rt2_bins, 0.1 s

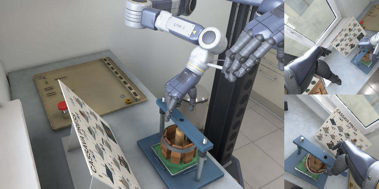R 432 173 211, 0 1 -100, 100 -8 0, 54, tips 15 1 125, 15 96 126, 6 44 75, -10 40 66, -21 39 60. L 446 375 471, 0 0 -100, -88 48 0, 96, tips 15 12 123, 21 -106 124, 4 -106 125, -13 -107 122, -28 -104 102. Base. Camera 887 595 725, -48 -65 -59, -80 59 -1

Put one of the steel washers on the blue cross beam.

0 126 111 128 128 128 141 146 128 132 123 128 125 124 128 128 128 128 128 128 128 128 128 128 128 128 128 128 128 0 128 128 128 128 128 128 128 128 128 128 128 128 128 128 128 128 128 128
